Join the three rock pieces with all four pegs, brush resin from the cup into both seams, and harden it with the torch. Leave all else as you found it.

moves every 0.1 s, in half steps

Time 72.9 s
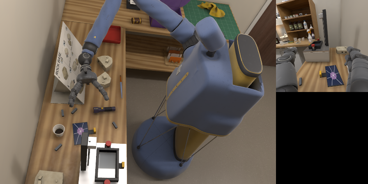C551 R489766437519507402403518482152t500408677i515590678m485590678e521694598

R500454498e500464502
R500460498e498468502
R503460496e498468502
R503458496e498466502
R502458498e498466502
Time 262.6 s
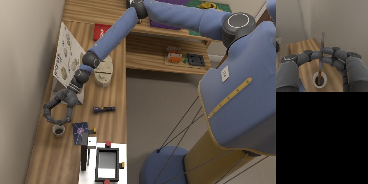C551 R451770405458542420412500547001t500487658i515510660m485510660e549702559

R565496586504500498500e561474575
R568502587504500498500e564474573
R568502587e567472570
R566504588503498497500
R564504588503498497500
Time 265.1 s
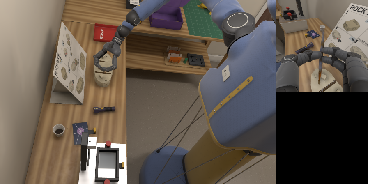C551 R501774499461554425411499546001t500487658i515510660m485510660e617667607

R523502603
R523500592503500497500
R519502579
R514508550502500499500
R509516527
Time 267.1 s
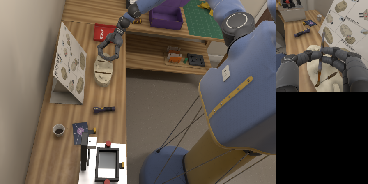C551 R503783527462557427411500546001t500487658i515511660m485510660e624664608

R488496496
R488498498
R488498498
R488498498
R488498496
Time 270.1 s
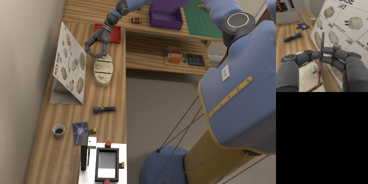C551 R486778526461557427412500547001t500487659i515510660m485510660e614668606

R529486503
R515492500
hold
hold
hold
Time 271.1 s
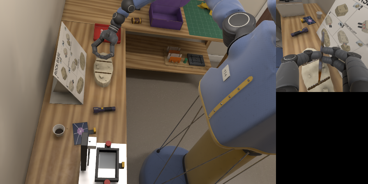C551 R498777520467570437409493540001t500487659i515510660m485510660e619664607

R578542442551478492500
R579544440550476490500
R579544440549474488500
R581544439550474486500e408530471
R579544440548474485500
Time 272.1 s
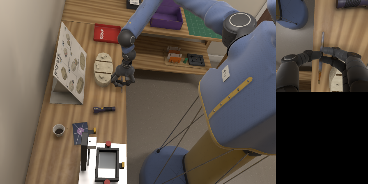C551 R535805495499600498400498492001t500487659i515510660m485510660e578683589

R510560494e476528478
R505546496
R502530499
R501514497
R501502497
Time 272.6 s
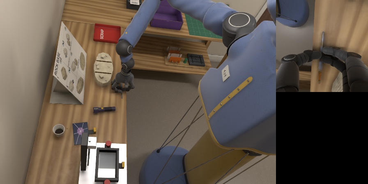C551 R536817495500600500400500491001t500487659i515510660m485511660e574688585

hold
hold
hold
hold
hold
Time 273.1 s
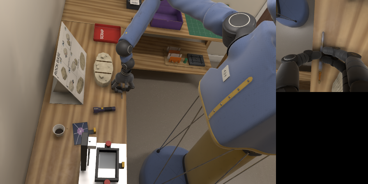C551 R536817495500600500400500491001t500487659i515510660m485511660e574688585

R501498497
hold
hold
Rt500516489i500486490m500488494
Rt500507496i500494496m500495498
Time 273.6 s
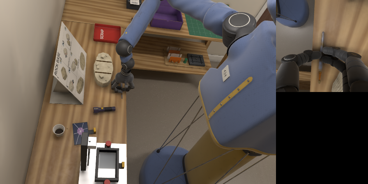C551 R536817495500600500400500491001t500487659i515510660m485511660e574688585

Rt500499500i500501500m500500501
Rt500498500i500502500m500502500
Rt500497499i500503500m500503499
Rt500496500i500504500m500504499
Rt500491500i500508500m500509499
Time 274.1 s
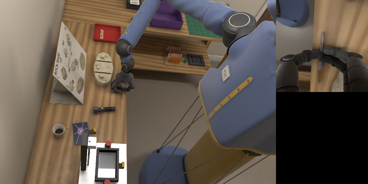C551 R536817495500600500400500491008t500483658i515513660m485514660e574688585

Rt500494500
Rt500497500m500505500
Ri500503500
Rt500499500i500503500m500501500
R501478497500498500500t500490501i500510500m500510500
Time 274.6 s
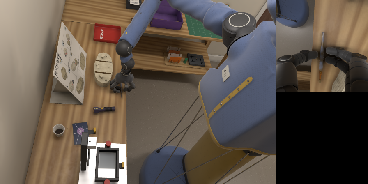C551 R536817494500600500400500491021t500478658i515521660m485521660e574688585

R500454496501496502500t500488501i500512500m500512500
R492448481503480507500
R485460463506460515500
R481472454508448520500t500499499
R480478452509446522500e475502480
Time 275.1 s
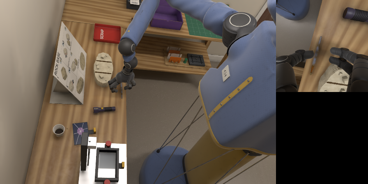C551 R533807488489599502407491466044t500466659i515532660m485532660e570686584

R480480452511446521500
R480480452511446521500
R481480454512446519500
R480478452512444514500
R478478451512444504500
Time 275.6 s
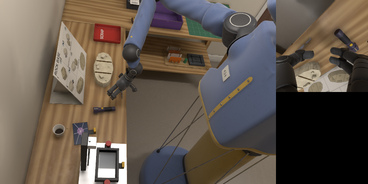C551 R526802476471596502439483423044t500466658i515532660m485533660e563688577

R475478450512444493500e457486470
R473478450510446483500
R473478450511446478500
R475478454508446477500
R475478454508448477500e448480452
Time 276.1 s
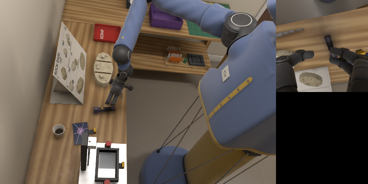C551 R519797463485599498485496401044t500466658i515532660m485533660e549684566

R477480455506452478500e441462446
R481482458505456481500e438442443
R487494473504470488500e454448456
R494506485503484492500e474474474
R500508494501492497500e491494489
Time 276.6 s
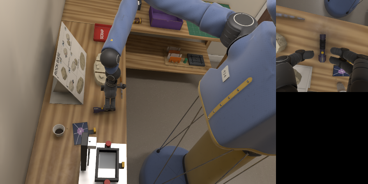C551 R515795455500600500518500402044t500466658i515532660m485533660e535673553

R504504498500498500500
hold
hold
R496510484
R490526470500498500500
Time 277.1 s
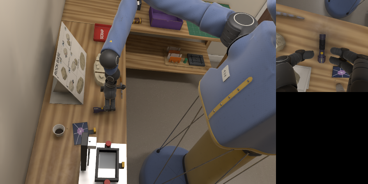C551 R514797454500600500519500402044t500466658i515532660m485533660e534674551

R487536462
R486538460500498500500
R489536468
R493532477
R497524486e495512487
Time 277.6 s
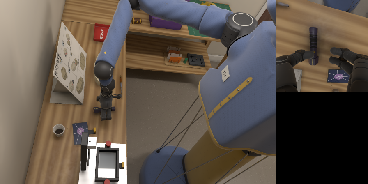C551 R511808445501600500520500402044t500466658i515532660m485533660e529681542

R500518496
hold
hold
hold
R503500497t500499501
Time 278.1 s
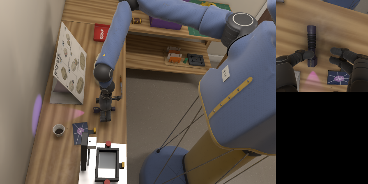C551 R510810445500600500520500402044t500466658i515532660m485533660e529682541

R503498497
R504486500
R507476506t500500501
R513480521
R519490536
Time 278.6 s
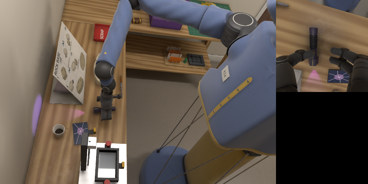C551 R512807447500600500520500402044t500466659i515532660m485533660e530680544

R523500540
R521510537
R513524521
R505534507
R501534497
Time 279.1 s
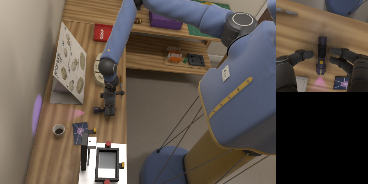C551 R515812455500600500521500402044t500466659i515532660m485533660e535683550

R501526497e500514496
R504512498e499504498
hold
hold
Rt500506499i500496500m500496500
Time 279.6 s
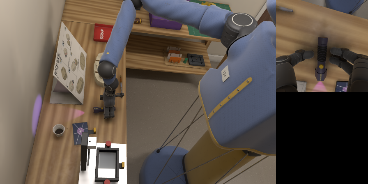C551 R515816455500600500520500402044t500466659i515532660m485533660e535684550

Ri500495500m500495500
hold
Rt500503500i500495500m500495500
Rt500502500i500495500m500495500
Rt500502500i500495500m500495500
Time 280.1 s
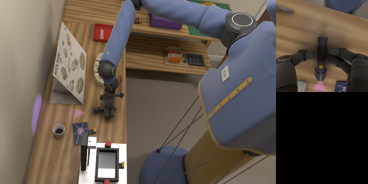C551 R515816455500600500520500402031t500472658i515526660m485526660e535684550

Rt500503500i500495500m500495500
Rt500503500i500495500m500495500
Rt500503500i500495500m500495500
Rt500499500i500495500m500501500
Rt500503498i500498499m500498499
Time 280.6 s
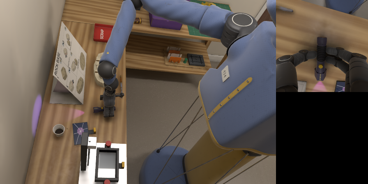C551 R515816455500600500520500402024t500474659i515520660m485521660e535684550

Rt500510495i500493496m500492496
Rt500518491i500488493m500486493
Rt500518490i500486492m500485492
Rt500519491i500485493m500484493
R504484498i500484493
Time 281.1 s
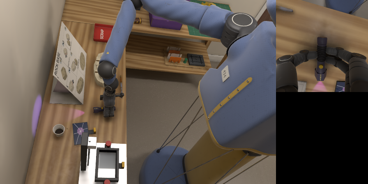C551 R515816455500600500520500402020t500477657i515519659m485520659e535684550

R504472498
R501470497t500518490i500484492m500484492
R501474497
hold
hold
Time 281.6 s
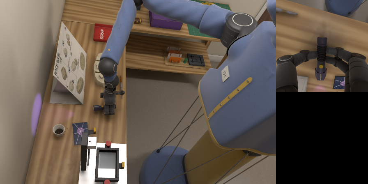C551 R515810455500600500520500402019t500477658i515519660m485520660e535681551

hold
R500476506496506500500
R501454517490516496500
R501438534481530490500
R500430548475540486500e582468600
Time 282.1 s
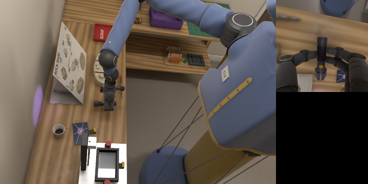C551 R515803458503600492508492401019t500477658i515519660m485520660e542678560

R499422555470546484500e598464607
R498420553468548485500
R498422553468548485500
R499424555469546482500
R498434559468546481500
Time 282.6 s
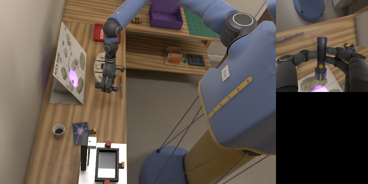C551 R515782472508592463464468413019t500477658i515519660m485520660e570670586

R498450568469546478500
R498472581470544473500
R497490588468540470500e584490541
R497500592469536467500
R495500593471534462500
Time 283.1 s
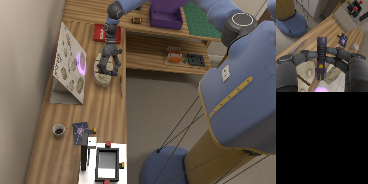C551 R514775493509576435425462445019t500477658i515519660m485520660e594667600

R497500592473532459500
R498502591473530459500
R500502591473530459500
R500500589473530459500
R499500578476526462500
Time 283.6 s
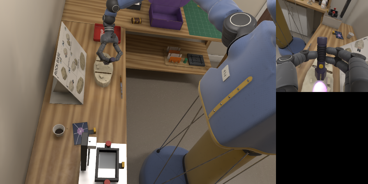C551 R512775518512551415403486478019t500477658i515519660m485520660e601670602

R501504565481520469500
R502514536489512483500e485516495
R502522510495504493500e481514490
R503516497e479508491
hold
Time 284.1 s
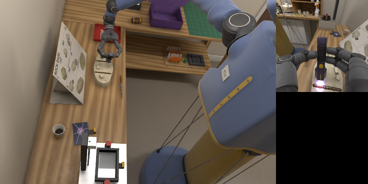C551 R512779528511540409401500488019t500477658i515519660m485520660e599673601

hold
hold
R501496497503502501500
R501498497
hold
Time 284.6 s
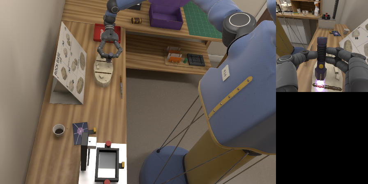C551 R512780528510541410401500489019t500477658i515519660m485520660e600673601

hold
hold
hold
hold
hold
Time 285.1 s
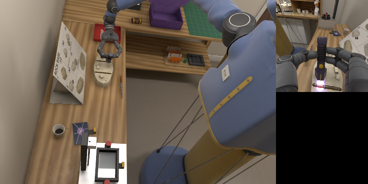C551 R512780528510541410401500489019t500477658i515519660m485520660e600673601

hold
Rt500517491i500484491m500483491
hold
hold
hold
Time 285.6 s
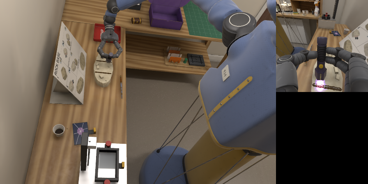C551 R512780528510541410401500489019t500477658i515519660m485520660e600673601

hold
hold
hold
hold
hold
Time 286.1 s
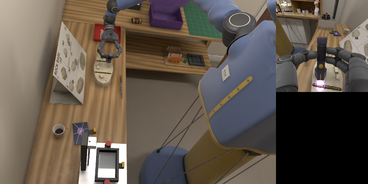C551 R512780528510541410401500489019t500477658i515519660m485520660e600673601

hold
hold
hold
hold
hold
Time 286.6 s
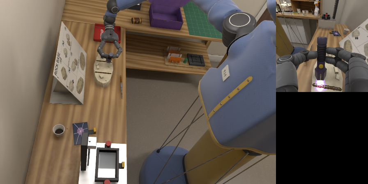C551 R512780528510541410401500489019t500477658i515519660m485520660e600673601

hold
hold
hold
hold
hold
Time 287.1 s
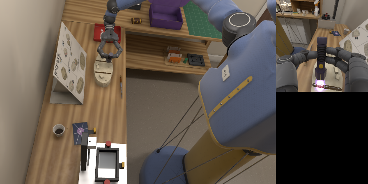C551 R512780528510541410401500489019t500477658i515519660m485520660e600673601

hold
hold
hold
hold
hold
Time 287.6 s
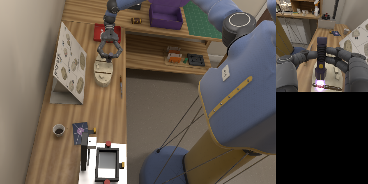C551 R512780528510541410401500489019t500477658i515519660m485520660e600673601

hold
hold
hold
hold
hold
